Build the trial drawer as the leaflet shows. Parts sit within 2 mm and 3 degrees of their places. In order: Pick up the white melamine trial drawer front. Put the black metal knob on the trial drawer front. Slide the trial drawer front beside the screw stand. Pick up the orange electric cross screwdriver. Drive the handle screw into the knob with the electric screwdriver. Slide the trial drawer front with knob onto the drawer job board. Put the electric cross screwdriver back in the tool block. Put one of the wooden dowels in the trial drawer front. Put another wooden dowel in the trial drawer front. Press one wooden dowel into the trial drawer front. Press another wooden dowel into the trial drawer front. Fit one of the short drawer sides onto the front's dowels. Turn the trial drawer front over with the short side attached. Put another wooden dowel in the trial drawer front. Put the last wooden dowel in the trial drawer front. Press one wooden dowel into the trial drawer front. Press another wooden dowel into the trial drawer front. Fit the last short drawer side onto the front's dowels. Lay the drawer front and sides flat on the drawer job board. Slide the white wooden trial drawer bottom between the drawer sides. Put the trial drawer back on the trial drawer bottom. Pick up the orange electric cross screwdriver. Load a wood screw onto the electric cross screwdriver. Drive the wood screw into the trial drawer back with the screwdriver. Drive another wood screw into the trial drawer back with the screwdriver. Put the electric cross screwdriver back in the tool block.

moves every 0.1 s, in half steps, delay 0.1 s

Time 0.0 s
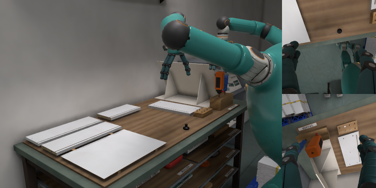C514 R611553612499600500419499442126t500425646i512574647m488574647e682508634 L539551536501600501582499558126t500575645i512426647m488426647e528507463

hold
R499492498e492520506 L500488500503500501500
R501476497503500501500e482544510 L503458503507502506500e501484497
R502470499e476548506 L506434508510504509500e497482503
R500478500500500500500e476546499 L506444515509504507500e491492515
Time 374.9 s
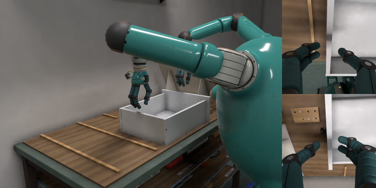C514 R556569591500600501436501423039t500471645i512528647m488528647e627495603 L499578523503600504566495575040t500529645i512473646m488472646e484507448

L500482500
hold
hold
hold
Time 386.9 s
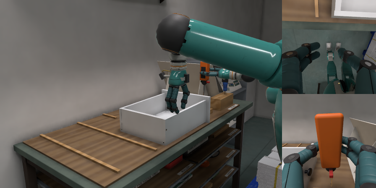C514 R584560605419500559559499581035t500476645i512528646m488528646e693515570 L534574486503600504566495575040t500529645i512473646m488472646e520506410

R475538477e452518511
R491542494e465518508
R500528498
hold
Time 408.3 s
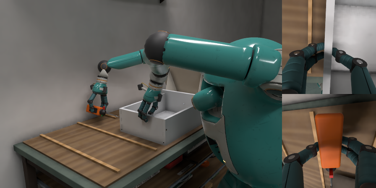C514 R436603576478594476562533572035t500476645i512528646m488528646e523533591 L504595520475594522565499576008t500511644i512486646m488486646e513515436

R500498497
hold
hold
hold
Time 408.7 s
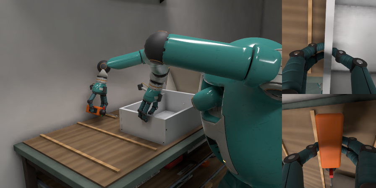C514 R436603575479595475561533572035t500476645i512528646m488528646e522533591 L504595520475594523565499576008t500511644i512486646m488486646e513515436

R503498500
hold
R506498498
R506498495
R508498494
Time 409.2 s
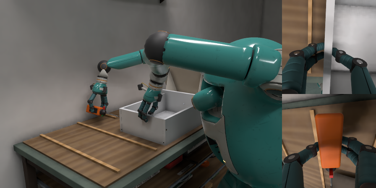C514 R437603575479595475561533572035t500476645i512528646m488528646e523533591 L504595520475594523565499576008t500511644i512486646m488486646e513515436

R508498494t500531486
R508498494
R510498493
R510498493
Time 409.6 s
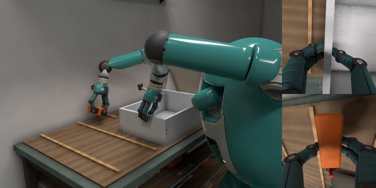C514 R438603574478595476561533572035t500476645i512528646m488528646e524532592 L504595520475594523565499576008t500511644i512486646m488486646e513515436

R510498493
hold
hold
R502498496
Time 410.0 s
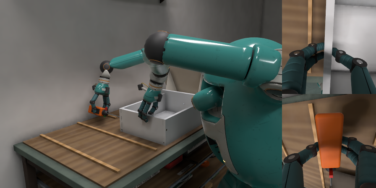C514 R440603573478595476561533572035t500476645i512528646m488528646e525531593 L504595519476594522565499576008t500511644i512486646m488486646e513515436

hold
hold
Lt500472483i500525487m500526487
hold
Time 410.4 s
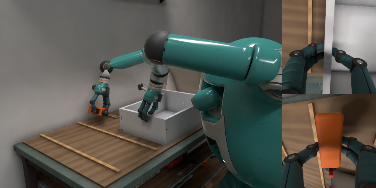C514 R440603573478595476561533572035t500476645i512528646m488528646e525531593 L504595519476594522565499576008t500511644i512486646m488486646e513515436

R504498495
R505498494
R507498492
hold
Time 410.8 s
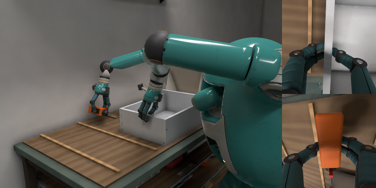C514 R440603573478595476561533572035t500476645i512528646m488528646e526531593 L504595519476594522565499576008t500511644i512486646m488486645e513515436

hold
hold
hold
R505498494
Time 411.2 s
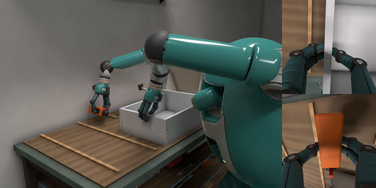C514 R440603573478594476561533572035t500476645i512528646m488528646e526531593 L504595519476594522565499576008t500511644i512486646m488486645e513515435

hold
hold
R507500492
hold
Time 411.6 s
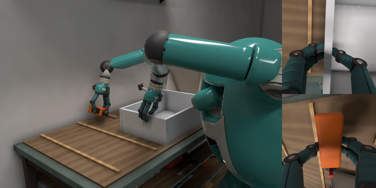C514 R440603572478594476561533572035t500476645i512528646m488528646e526531593 L504595519476594522565499576008t500511644i512486646m488486645e513515435

hold
hold
hold
hold
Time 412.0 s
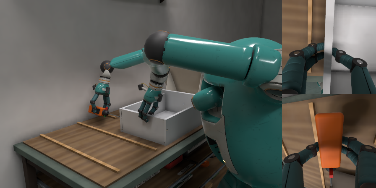C514 R440603572478594476561533572035t500476645i512528646m488528646e526530593 L504595519476594522565499576008t500511644i512486646m488486645e513515435

R507500492
hold
hold
R507500492
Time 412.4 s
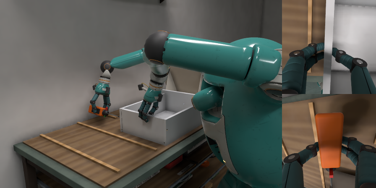C514 R440603572477594476561533572035t500476645i512528646m488528646e526530593 L504595519476594522565499576008t500511644i512486646m488486645e513515435

hold
hold
hold
hold
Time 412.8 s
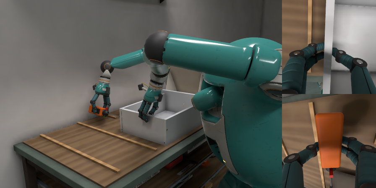C514 R440603572477594476561533572035t500476645i512528646m488528646e526530593 L504595519476594522565499576008t500511644i512486646m488486645e513515435

hold
hold
hold
hold
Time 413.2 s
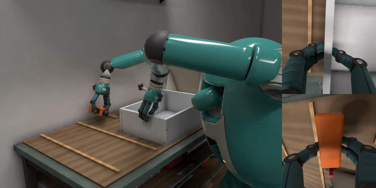C514 R440603572477594476561533572035t500476645i512528646m488528646e526530593 L504595519476594522565499576008t500511644i512486646m488486645e513515435

hold
hold
hold
hold
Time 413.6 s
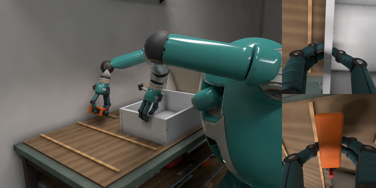C514 R440603572477594476561533572035t500476645i512528646m488528646e526530593 L504595519476594522565499576008t500511644i512486646m488486645e513515435

hold
hold
hold
hold
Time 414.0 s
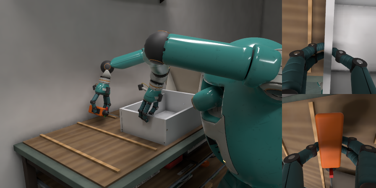C514 R440603572478594476561533572035t500476645i512528646m488528646e526530593 L504595519476594522565499576008t500511644i512486646m488486645e513515435

hold
hold
hold
hold
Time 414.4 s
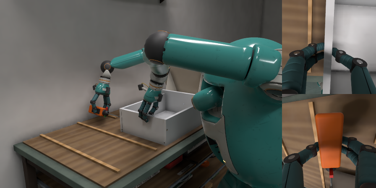C514 R440603572478594476561533572035t500476645i512528646m488528646e526530593 L504595519476594522565499576008t500511644i512486646m488486645e513515435

hold
hold
Lt500473484i500526487
hold
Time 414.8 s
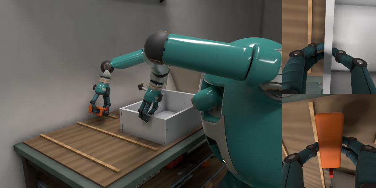C514 R440603572478594476561533572035t500476645i512528646m488528646e526530593 L504595519476594522565499576008t500511644i512486646m488486645e513515435

hold
hold
hold
hold
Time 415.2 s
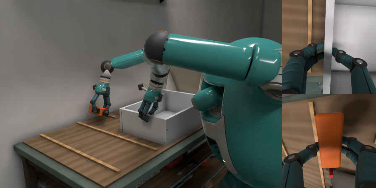C514 R440603572478594476561533572035t500476645i512528646m488528646e526530593 L504595519476594522565499576008t500511644i512486646m488486645e513515435

hold
hold
hold
hold
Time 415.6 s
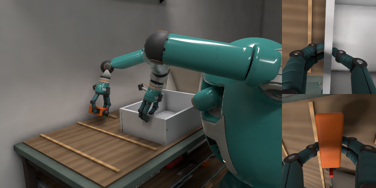C514 R440603572478594476561533572035t500476645i512528646m488528646e526530593 L504595519476594522565499576008t500511644i512486646m488486645e513515435

hold
hold
hold
hold
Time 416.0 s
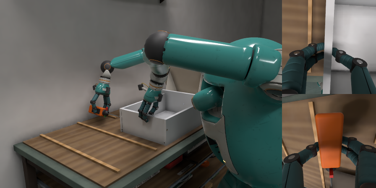C514 R440603572478594476561533572035t500476645i512528646m488528646e526530593 L504595519476594522565499576008t500511644i512486646m488486645e513515435

hold
R505500494
Ri500471489m500470488
hold
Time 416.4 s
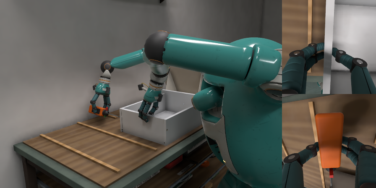C514 R440603572478594476561533572035t500476645i512528646m488528646e526530593 L504595519476594522565499576008t500511644i512486646m488486645e513515435

hold
hold
hold
hold
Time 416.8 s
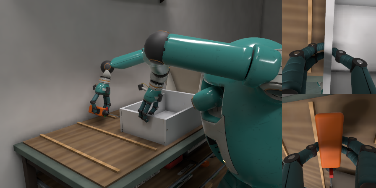C514 R440603572478594476561533572035t500476645i512528646m488528646e526530593 L504595519476594522565499576008t500511644i512486646m488486645e513515435

hold
hold
hold
hold
